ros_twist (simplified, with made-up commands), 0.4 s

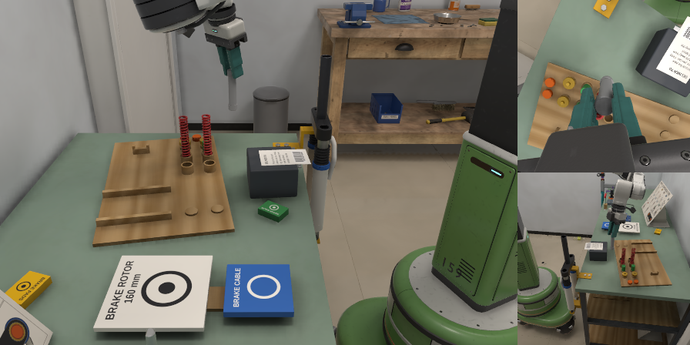R 461 -385 246, -22 -7 -97, -29 96 0, 21. Base. Camera 840 590 558, -36 -79 -49, -91 42 0

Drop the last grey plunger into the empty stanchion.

twist: {linear: {x: -0.112, y: -0.044, z: 0.001}, angular: {x: 0.00, y: -0.01, z: -0.71}}
gripper: {position: 0.012}
cmd_vel: {linear: {x: 0.000, y: 0.000}, angular: {z: 0.000}}
